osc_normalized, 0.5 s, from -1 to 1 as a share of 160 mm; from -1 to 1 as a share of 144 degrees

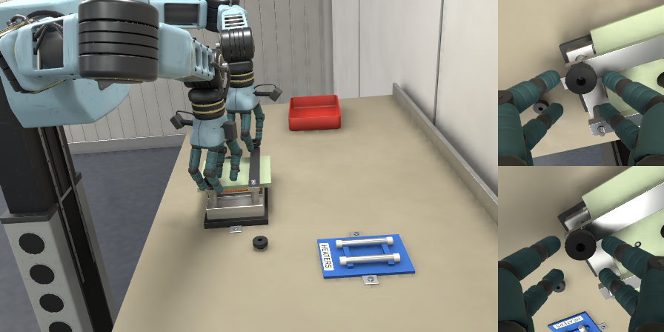R 326 -137 102, 0 0 -100, 47 88 0, 37, tips 19 -26 131, 19 27 131, -19 26 131, -19 -26 131. L 375 53 101, 0 1 -100, -31 -95 -1, 38, tips 18 27 131, 19 -27 130, -19 -26 131, -19 26 131. Base. Camera 459 -1001 530, -7 90 -42, 99 4 -9

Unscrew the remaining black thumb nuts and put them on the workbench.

[-0.122, -0.037, 0.005, 0.000, 0.000, -0.445, 0.34, 0.000, 0.000, 0.000, 0.000, 0.000, 0.000, 0.000, 0.000, 0.000, 0.000, 0.000, 0.000, 0.115, 0.054, -0.004, 0.000, 0.000, -0.439, 0.33, 0.000, 0.000, 0.000, 0.000, 0.000, 0.000, 0.000, 0.000, 0.000, 0.000, 0.000, 0.000, 0.000, 0.000, 0.000]
